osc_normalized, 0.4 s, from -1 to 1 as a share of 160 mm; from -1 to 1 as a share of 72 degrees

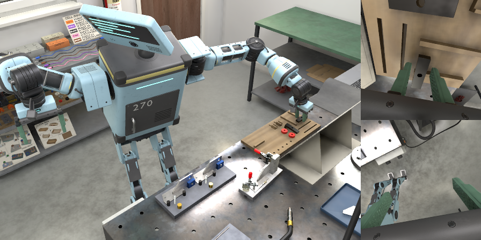R 337 -482 425, 0 0 -100, 0 -100 0, 110. L 320 729 42, -4 26 -96, -99 -16 0, 34. Base. Camera 1329 -505 1125, -71 37 -59, 48 88 -2

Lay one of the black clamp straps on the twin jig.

[0.000, 0.000, 0.000, 0.000, 0.000, 0.000, -1.00, -0.003, -0.003, -0.016, 0.000, 0.000, 0.000, 0.38, 0.000, 0.000, 0.000]
